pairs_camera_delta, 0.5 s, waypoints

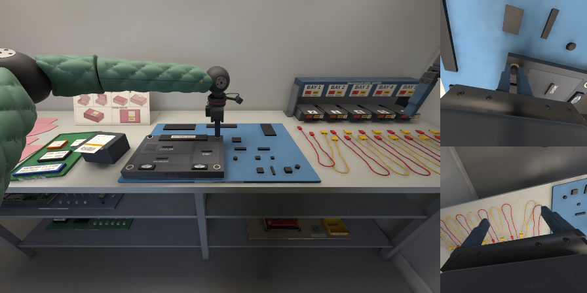R 508 -84 396, 0 83 56, -100 0 0, 110. L -10 -57 698, 0 83 56, 0 56 -83, 14. Head 0 33. Camera 1256, 0 -83 -56

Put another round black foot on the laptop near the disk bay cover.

L: position x=+0 y=+5 z=+3 rotation rx=-0.1 ry=+0.2 rz=-0.4 grip=+15
